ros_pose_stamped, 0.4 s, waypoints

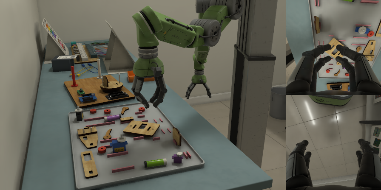R 70 -458 601, 0 0 -100, 99 13 0, 126, tips 18 -74 147, 18 74 147, -18 74 147, -18 -74 147. L 337 496 953, 0 0 -100, 93 36 0, 12, tips 18 14 147, 18 -14 147, -18 -14 147, -18 14 147. Base. Camera 284 1371 1314, 8 -93 -36, -100 -7 -3
right_pose: {position: {x: 0.0704, y: -0.4577, z: 0.6014}, orientation: {x: -0.659, y: -0.752, z: -0.001, w: 0.000}}
right_gripper: {position: 0.1261}
right_thumb: {thumb_x: 0.0184, thumb_y: -0.0739, thumb_z: 0.1467}
right_index: {index_x: 0.0184, index_y: 0.0737, index_z: 0.1467}
right_middle: {middle_x: -0.0184, middle_y: 0.0737, middle_z: 0.1467}
right_ring: {ring_x: -0.0184, ring_y: -0.0737, ring_z: 0.1467}
left_pose: {position: {x: 0.3373, y: 0.4960, z: 0.9529}, orientation: {x: 0.567, y: 0.824, z: -0.001, w: 0.002}}
left_gripper: {position: 0.0121}
left_thumb: {thumb_x: 0.0183, thumb_y: 0.0143, thumb_z: 0.1465}
left_index: {index_x: 0.0184, index_y: -0.0138, index_z: 0.1468}
left_middle: {middle_x: -0.0184, middle_y: -0.0140, middle_z: 0.1466}
left_ring: {ring_x: -0.0184, ring_y: 0.0143, ring_z: 0.1469}
base: {forward: 0.0000, left: 0.0000, turn_left: 0.000}

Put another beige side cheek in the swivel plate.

right_pose: {position: {x: 0.0700, y: -0.4578, z: 0.6014}, orientation: {x: -0.659, y: -0.752, z: -0.001, w: 0.001}}
right_thumb: {thumb_x: 0.0184, thumb_y: -0.0738, thumb_z: 0.1467}
right_index: {index_x: 0.0184, index_y: 0.0736, index_z: 0.1467}
right_middle: {middle_x: -0.0184, middle_y: 0.0736, middle_z: 0.1467}
right_ring: {ring_x: -0.0184, ring_y: -0.0736, ring_z: 0.1467}
left_pose: {position: {x: 0.2526, y: 0.5347, z: 0.9290}, orientation: {x: 0.574, y: 0.819, z: 0.000, w: -0.002}}
left_gripper: {position: 0.0123}
left_thumb: {thumb_x: 0.0183, thumb_y: 0.0143, thumb_z: 0.1472}
left_index: {index_x: 0.0184, index_y: -0.0142, index_z: 0.1469}
left_middle: {middle_x: -0.0184, middle_y: -0.0143, middle_z: 0.1467}
left_ring: {ring_x: -0.0184, ring_y: 0.0146, ring_z: 0.1470}
base: {forward: 0.0000, left: 0.0001, turn_left: 0.000}
